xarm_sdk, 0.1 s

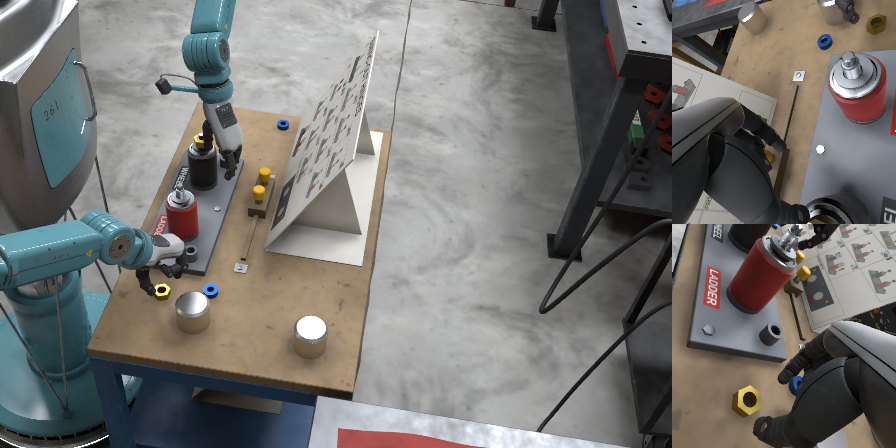R 383 -226 50, 0 0 -100, 59 81 0, 25, tips 15 19 124, 15 75 125, 6 43 74. L 412 37 117, -24 19 -95, -74 60 31, 38, tips 7 -12 123, 15 -87 125, 6 -43 74. Base. Camera 729 -1094 1123, -4 71 -71, 99 14 8
right.set_servo_cartesian([383.1, -226.2, 50.1, -179.8, -0.1, 144.1])
right.set_gripper_position(225)
right.move_thumb(15.2, 18.6, 124.2)
right.move_index(15.5, 74.7, 125.2)
right.move_middle(6.2, 43.3, 74.3)
left.set_servo_cartesian([412.0, 36.7, 117.0, 162.0, 0.0, -129.0])
left.set_gripper_position(332)
left.move_thumb(7.2, -12.5, 123.5)
left.move_index(15.3, -86.9, 125.1)
left.move_middle(6.3, -43.1, 74.3)
base.move(0.0, 0.0, 0.0)

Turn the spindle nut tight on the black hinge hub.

right.set_servo_cartesian([382.4, -226.3, 50.4, -179.9, 0.0, 144.0])
right.set_gripper_position(227)
right.move_thumb(15.0, 18.5, 124.3)
right.move_index(15.5, 75.0, 125.2)
right.move_middle(6.2, 43.3, 74.5)
left.set_servo_cartesian([393.1, 45.0, 115.9, 162.0, 0.0, -123.0])
left.set_gripper_position(356)
left.move_thumb(16.8, -9.3, 124.0)
left.move_index(15.4, -86.8, 125.0)
left.move_middle(6.3, -43.2, 74.4)
base.move(0.0, 0.1, 0.0)
